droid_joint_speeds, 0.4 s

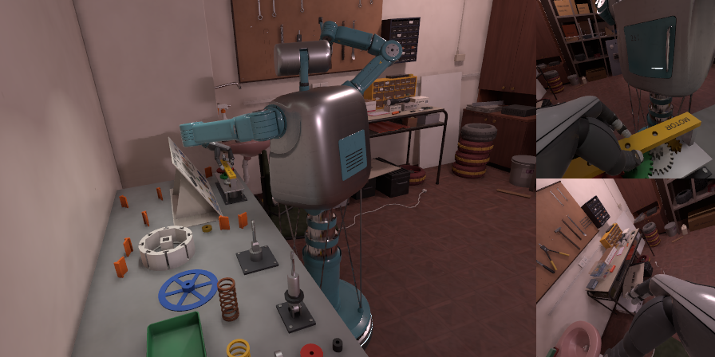R joints 47 132 14 127 -83 93 -13, 330 -432 565, 93 -9 -36, -24 -90 -38, 96, tips 15 -12 123, 21 106 124, 4 106 125. L joints 89 24 -95 65 131 -99 -68, 421 144 122, -48 25 -84, 48 88 -1, 12, tips 17 -28 124, 15 -65 125, 7 -45 62. Torso joints 297. Base. Camera -708 1007 624, 66 -65 -38, -72 -69 -7

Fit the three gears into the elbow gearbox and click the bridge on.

[0.01, 0.00, 0.00, 0.00, 0.00, 0.00, 0.00, 0.00, 0.000, 0.000, 0.000, 0.000, 0.000, 0.000, 0.000, 0.000, 0.000, 0.02, 0.01, 0.02, 0.03, 0.01, -0.01, 0.04, 1.00, 0.000, -0.003, 0.000, 0.000, 0.003, 0.000, 0.000, 0.000, 0.000, 0.000, 0.000, 0.000, 0.000]
